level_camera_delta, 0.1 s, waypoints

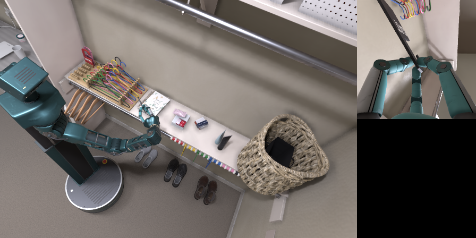R -80 1020 723, -53 -1 85, -60 -71 -38, 9, tips 0 -14 150, 8 5 153, -13 8 152. Base. Camera 2320, 11 83 54, 99 -14 0

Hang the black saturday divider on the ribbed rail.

R501500499500500500491t500505498i488493492m505497497 B588501512
